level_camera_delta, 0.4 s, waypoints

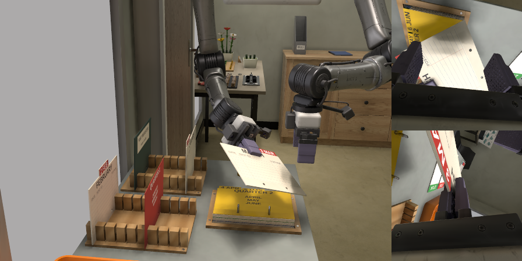R 149 408 1008, 35 35 -87, 50 -86 -15, 2. L 265 377 956, 0 100 0, -12 0 -99, 94. Camera 593, 0 32 95, 100 0 0

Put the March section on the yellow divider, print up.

R526565549496543472498 L500500500
